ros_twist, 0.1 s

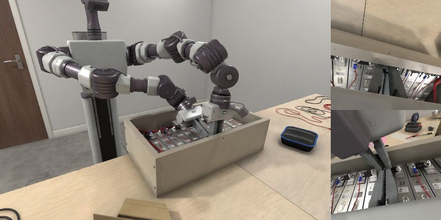R 670 235 108, 90 5 -44, 6 -100 0, 4. L 688 237 104, 6 -12 -99, 2 -99 12, 14. Camera 1075 -174 443, -81 46 -38, 49 87 -1

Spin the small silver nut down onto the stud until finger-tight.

right_twist: {linear: {x: -0.005, y: 0.012, z: 0.000}, angular: {x: 0.00, y: 0.00, z: 0.01}}
right_gripper: {position: 0.000}
left_twist: {linear: {x: -0.017, y: -0.024, z: -0.002}, angular: {x: 0.00, y: 0.00, z: 0.01}}
left_gripper: {position: 0.014}
